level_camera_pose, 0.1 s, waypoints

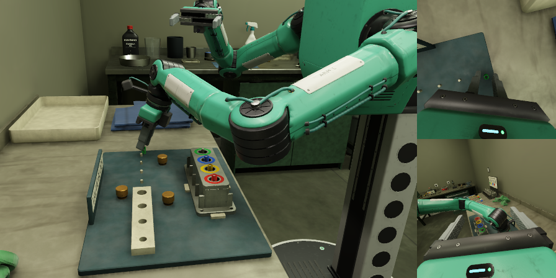R -40 62 1042, -16 13 -98, -99 -1 16, 110. L -169 379 925, -34 94 8, 25 1 97, 27. Camera 424, 1 36 93, 100 -3 0
R490516510484513402401499516110 L458595481466594508525501597027

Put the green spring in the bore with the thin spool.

L458597481466594507523501597027
